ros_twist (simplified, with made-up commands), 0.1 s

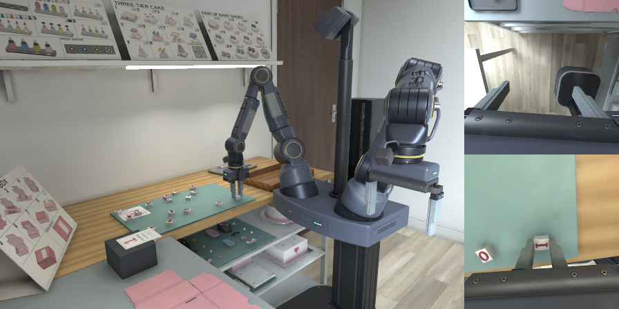R 252 -331 831, -1 0 -100, -100 -1 1, 25. L 422 463 1051, 0 0 -100, 0 -100 0, 110. Base. Camera 1032 762 1339, -56 -80 -23, -81 58 -4

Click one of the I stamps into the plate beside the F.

right_twist: {linear: {x: -0.039, y: -0.056, z: 0.127}, angular: {x: 0.01, y: -0.01, z: -0.18}}
right_gripper: {position: 0.000}
left_twist: {linear: {x: 0.000, y: 0.000, z: 0.000}, angular: {x: 0.00, y: 0.00, z: 0.00}}
left_gripper: {position: 0.110}
cmd_vel: {linear: {x: 0.000, y: 0.000}, angular: {z: 0.00}}
